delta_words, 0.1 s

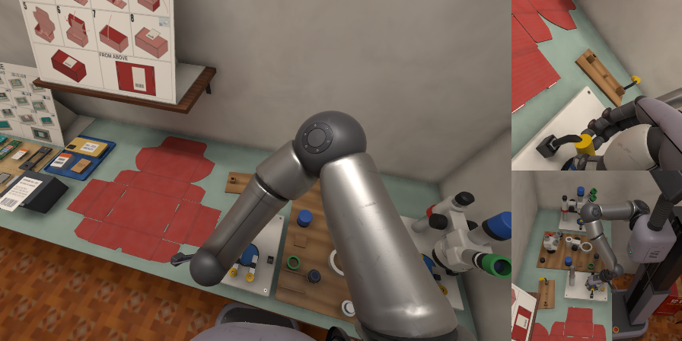R -71 595 188, 1 100 0, 25 0 97, 13, tips 12 24 105, 20 50 106, 5 50 106, -9 36 48. Base. Camera 682, 0 81 59, 100 0 0

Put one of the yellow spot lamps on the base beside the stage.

R down 1 close 13t500507498i499496499m500497499r500500500 B500500500
